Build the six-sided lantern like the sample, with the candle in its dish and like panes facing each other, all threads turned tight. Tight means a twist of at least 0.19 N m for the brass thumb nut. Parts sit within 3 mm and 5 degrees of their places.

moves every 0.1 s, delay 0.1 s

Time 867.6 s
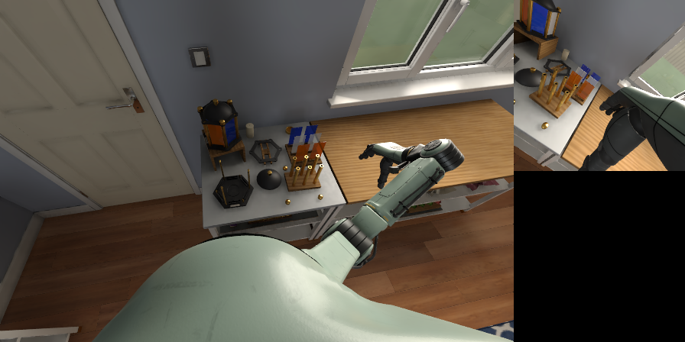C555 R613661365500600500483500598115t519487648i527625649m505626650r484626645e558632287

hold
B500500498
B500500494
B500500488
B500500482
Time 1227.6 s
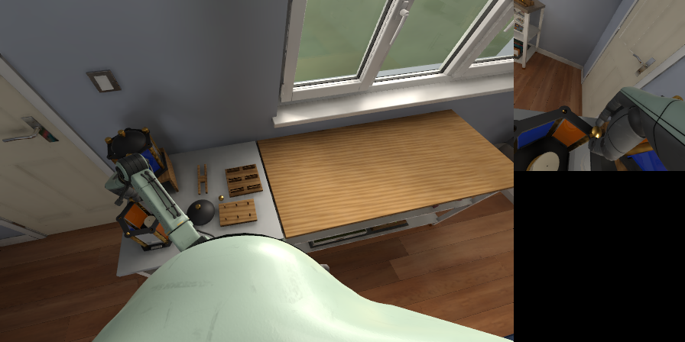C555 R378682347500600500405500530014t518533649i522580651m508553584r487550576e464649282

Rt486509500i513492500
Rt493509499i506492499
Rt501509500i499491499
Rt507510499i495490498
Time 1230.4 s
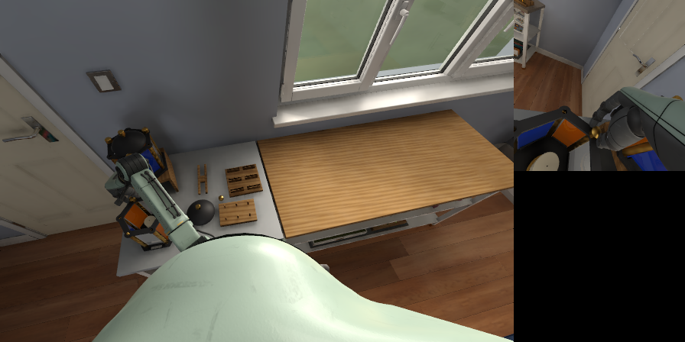C555 R378681347500600500405500530000t505544649i534569651m508553584r487550576e464649282

Rt512504498i494496497
Rt513504498i494496497
Rt513505498i493495498
Rt513507498i494494498
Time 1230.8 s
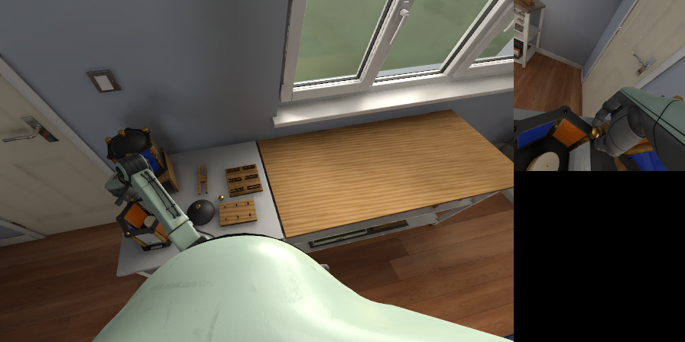C555 R378682347500600500405500530005t510539648i527574650m508553584r487550576e464649282

Ri496493498
Rt507498500i498502500
Rt505495500i499505500
Rt503495500i500505500
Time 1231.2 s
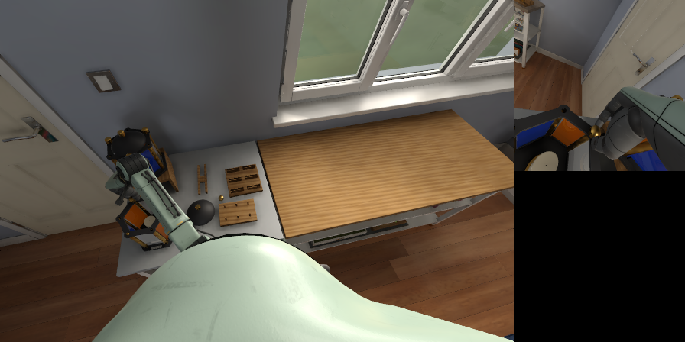C555 R378682347500600500405500530008t515537648i521576650m508553584r487550576e464648282

Rt496498500i505503500
Rt488502500i511498500
Rt485506500i515494500
Rt486508500i512492500
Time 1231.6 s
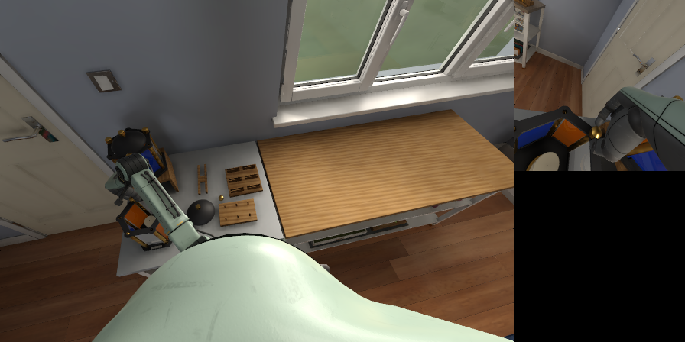C555 R378682347500600500405500530014t514533648i526580650m508553584r487550576e464649282

Rt495509500i505492499
Rt503510500i498491499
Rt508510499i494490498
Rt508506500i495493499
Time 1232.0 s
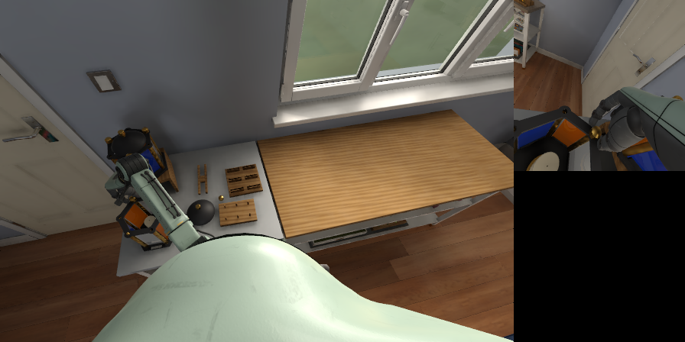C555 R378682347500600500405500530000t504544649i536569650m508553584r487550576e464649282

Rt508504500i496495499
Rt508504500i496495498
Rt510504499i495496498
Rt511503499i494496498
Rt513503499i493496498
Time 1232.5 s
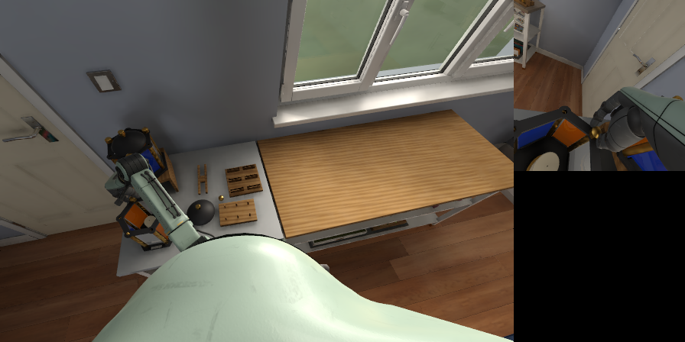C555 R378682347500600500405500530000t505543649i532570651m508553584r487550576e464649282

Rt514504499i493495498
Rt514505498i494494497
Rt513506498i496493497
Rt510506499
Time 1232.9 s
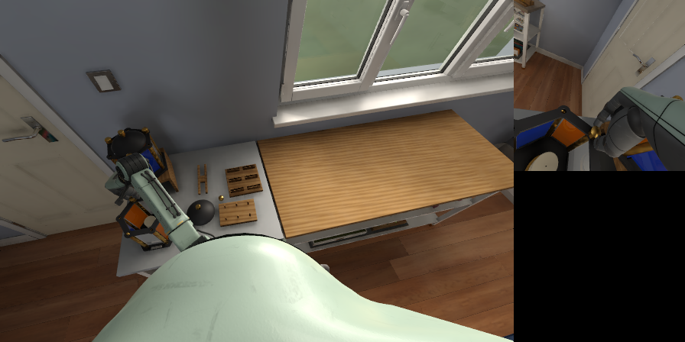C555 R378682347500600500405500530005t510540648i524575651m508553584r487550576e464648282

Rt507501500i499498499
Rt506495501i499504500
Rt506494500i500505500
Ri500504500
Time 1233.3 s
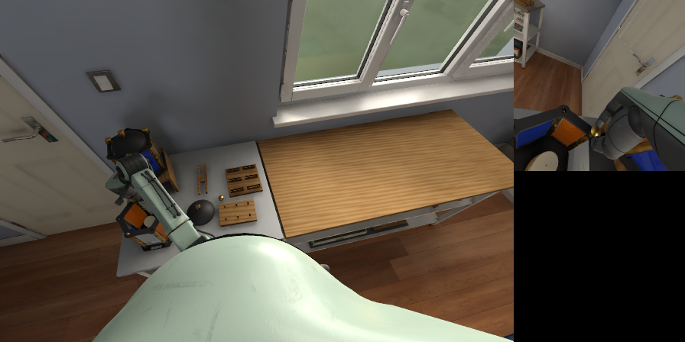C555 R378682347500600500405500530011t518535649i521578650m508553584r487550576e464649282

hold
Rt500499500
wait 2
Rm500499504r500499503
Ri499500500r500499504
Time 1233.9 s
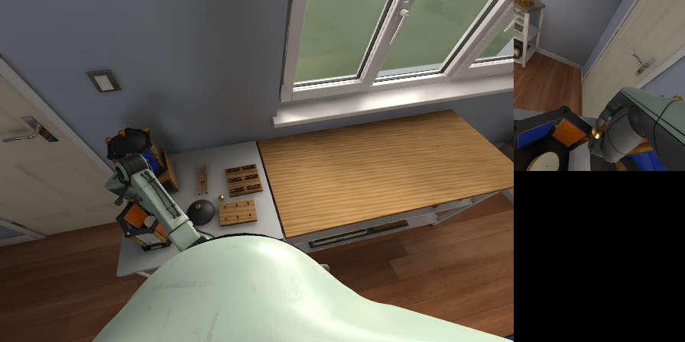C555 R378682347500600500405500530015t520532648i521581650m508553584r487550576e464649282

Rt500499501i499501500
Rt500495501i499504500m499501502
Rt500495500
hold
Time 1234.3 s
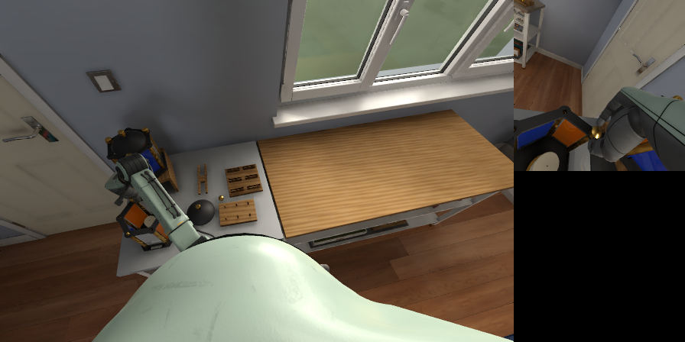C555 R378682347500600500405500530017t520531649i520582650m508552588r487549579e464649282

hold
hold
hold
R500495500
R500490500
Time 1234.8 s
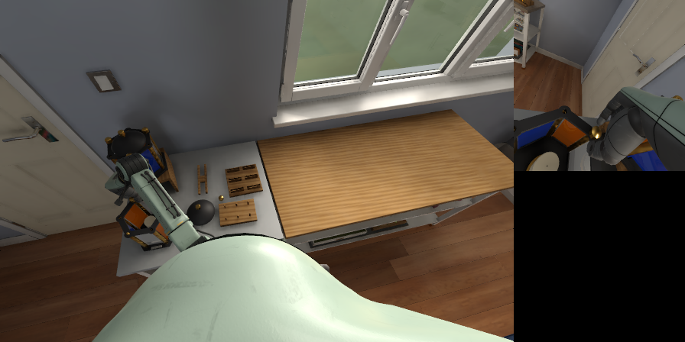C555 R378682347500600500405500530023t520527649i520584650m508553589r487549579e464649282

R503485501
R508482502
R518487505
R529494508
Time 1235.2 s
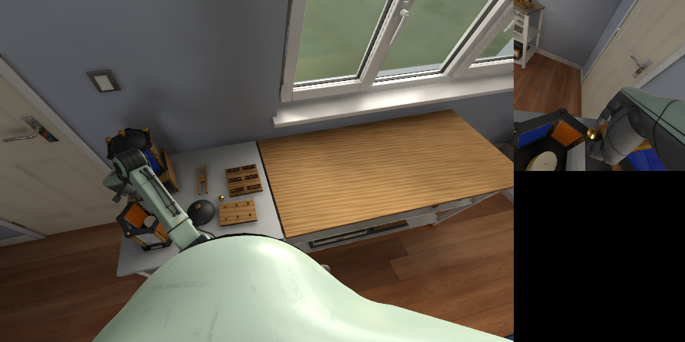C555 R381675348500600500405500530023t520527649i520584650m508553589r487549580e465648283

R540502512
R547507514
R549512514
R549515514
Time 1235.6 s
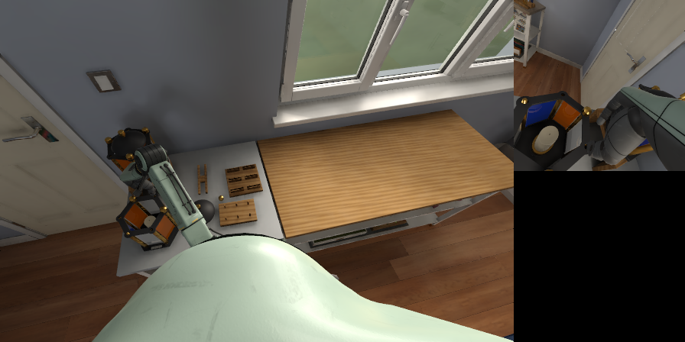C555 R396676352500600500405499530023t520527649i520584650m508553589r487549580e472651282

R548518514
R548521514
R547524514
R545526513
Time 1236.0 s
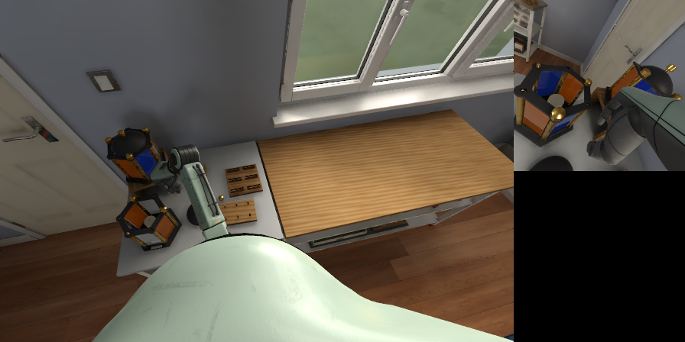C555 R418683358499600500405499530023t520527649i520584650m508553589r487549580e482654280

R544527513
R543530512
R542531512
R541530512
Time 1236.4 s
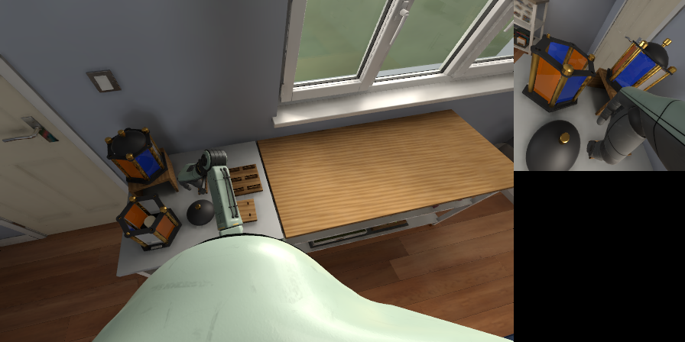C555 R438696364499600500405499530023t520527649i520584650m508553589r487549580e490656278

R539528512
R534526510
R524524507
R513523503
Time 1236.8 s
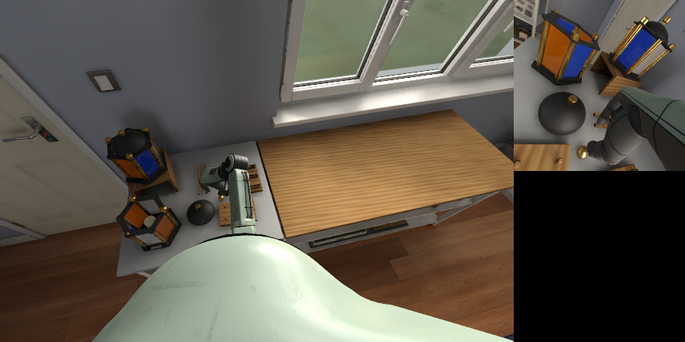C555 R454708369499600500405499530023t520527649i520584650m508553589r487549580e495656279

R505517501
R501509500
R499504500
hold
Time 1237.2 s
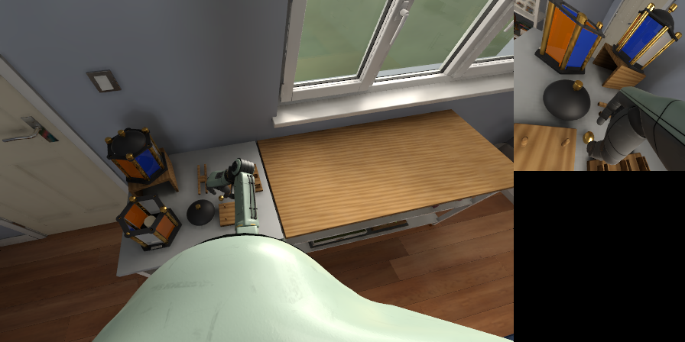C555 R458716370500600500405500530023t520527649i520584650m508553589r487549580e496656280

R500500500
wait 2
R500503500
R499508500
R499513500
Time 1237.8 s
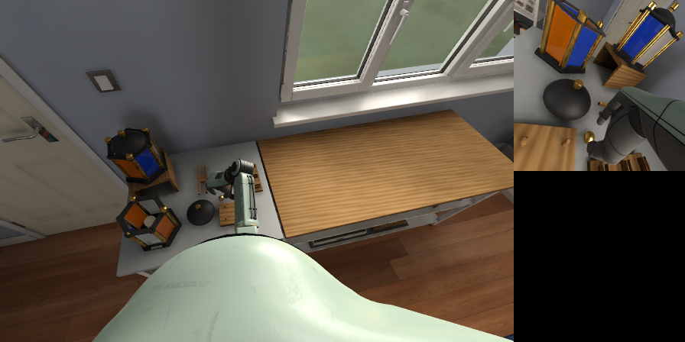C555 R458717370500600500405500530023t520527649i520584650m508553589r487549580e496656280

R500517500
R500515500
R500510500
hold
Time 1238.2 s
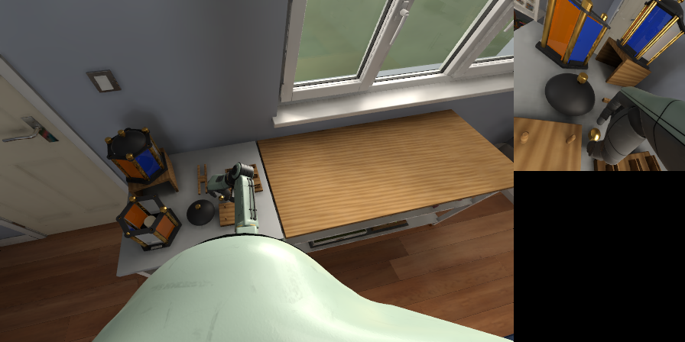C555 R458723370500600500405500530023t520527649i520584650m508553589r487549580e496656280

R501502500
Rt500502500i500498500
R500502500t500505500i500495500
Rt500505500i500494500
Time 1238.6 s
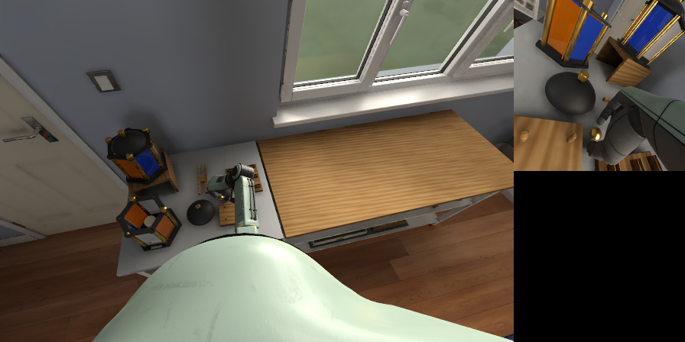C555 R458724370499600500405499530022t520527649i520584650m508553589r487549580e496656281

Rt500505500i501494500
Rt500504500i501493499
Rt500504500i501492499
Rt499504500
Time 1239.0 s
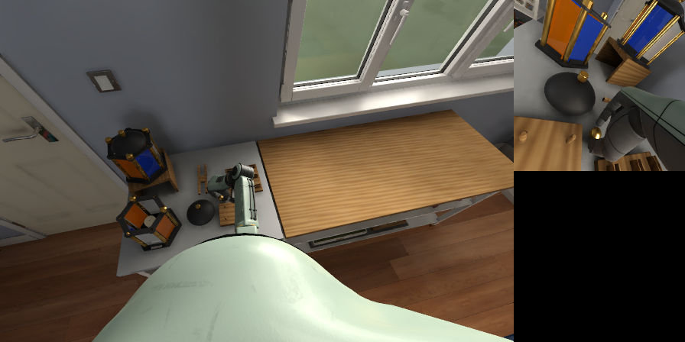C555 R457724370499600501405499530014t520533649i521580651m508553589r487549580e496656281

Rt499504500i500495500
Rt500501500i500499500
Rt501504498i501495498m500500498r500500498
Rt501507498i501493498m500500496r500500496
R500497499
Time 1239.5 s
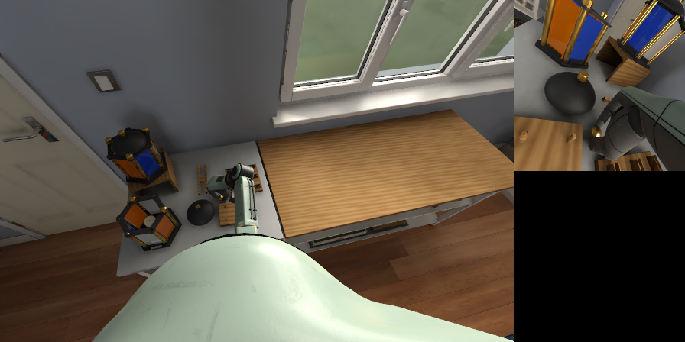C555 R458724370500600500405500530010t520535648i521575650m508553588r487549579e496656281

R500491498i501493499m500500496r500500497
R495482495i501493498m500500496r500500497
R488474490r500500497
R479468485t500507498m500500496r500500497
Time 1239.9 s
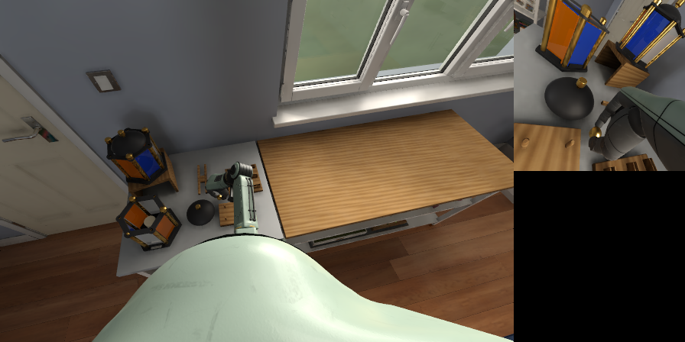C555 R455717367500600500405500530009t520535648i521574650m508553583r487549574e495657277

R472466479m500500496r500501497
R470464476
R470464475m500500497r500501497
R470463476t501507499m500501497r500501497
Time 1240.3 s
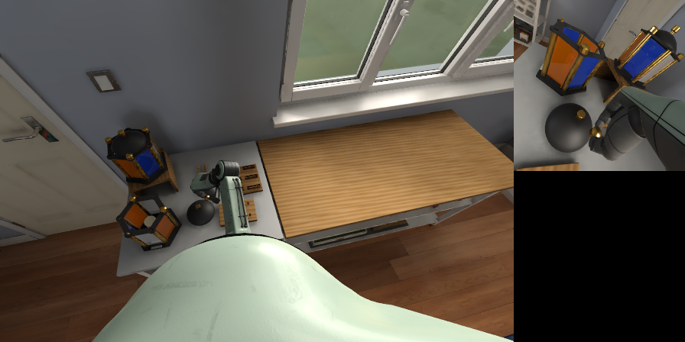C555 R442701358500600501405500530009t519535648i521575650m508553579r487550570e493659271

R469463476
R469463477
R469464476
R468465475
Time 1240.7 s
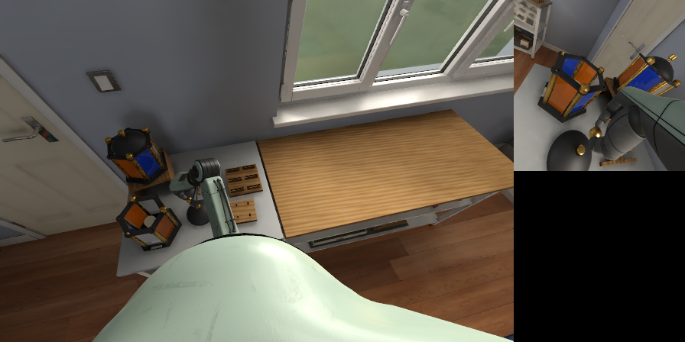C555 R430687348500600501405500530010t520535649i521575650m508554576r487551568e490659268

R467467474
R464473472
R461480470
R460488469
